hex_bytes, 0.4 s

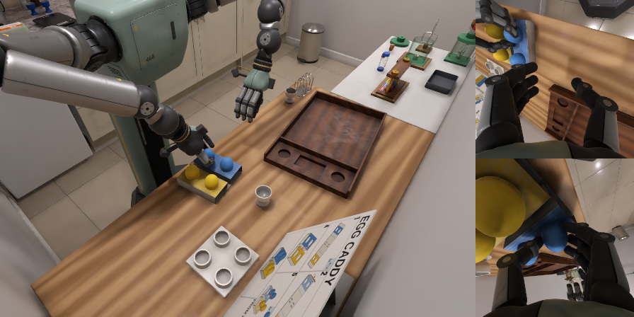R -94 640 630, 38 86 33, -41 -17 90, 37, tips 0 -27 145, 23 22 146, 0 27 147, -23 23 146. L 41 577 753, -24 88 -40, 45 47 76, 55, tips 0 37 145, 23 -35 146, 0 -35 147, -23 -35 146. Base. Camera 1579, 0 72 69, 100 0 0

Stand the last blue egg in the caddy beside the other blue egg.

800800800800800800ACB80079381180083F80380088581B80081D801800800800800800800916800800800800800800800800800800800800800800800
